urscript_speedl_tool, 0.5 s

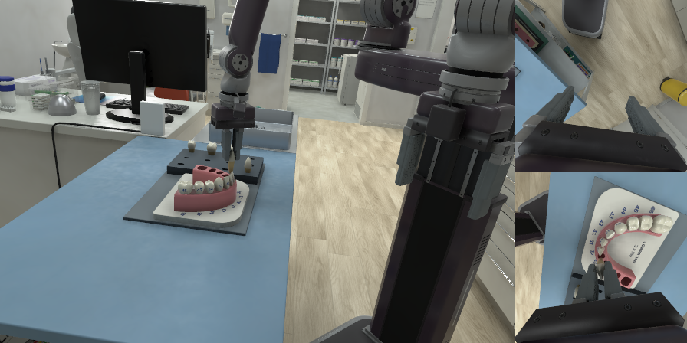R -41 311 839, 0 100 0, -93 1 -38, 16. L 256 189 431, 0 100 0, 56 0 -83, 94. Base. Camera 439, 3 39 92, 100 -8 0

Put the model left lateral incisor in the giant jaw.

speedl(in_tool([0.000, 0.000, 0.006, 0.00, -0.01, -0.01]), a=5) # right
rq_move(254) # right
speedl(in_tool([0.000, -0.001, 0.000, 0.00, 0.00, 0.00]), a=5) # left
rq_move(0) # left
set_base([0.000, 0.000, 0.000])
